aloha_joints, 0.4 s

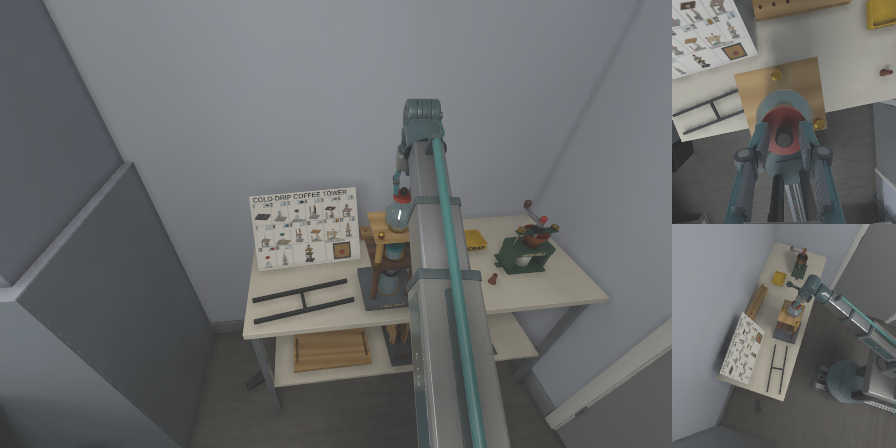R joints 9 113 114 115 -1 -101 1, 721 -110 461, 20 -4 -98, -17 -99 1, 32. Torso joints 701. Camera 40 160 921, 76 -9 -64, -11 -99 0
[0.160, 1.978, 0.114, 0.115, -0.009, -1.769, 0.009, 0.33, 0.701]

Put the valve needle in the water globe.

[0.166, 2.028, 0.118, 0.118, -0.008, -1.819, 0.003, 0.33, 0.701]
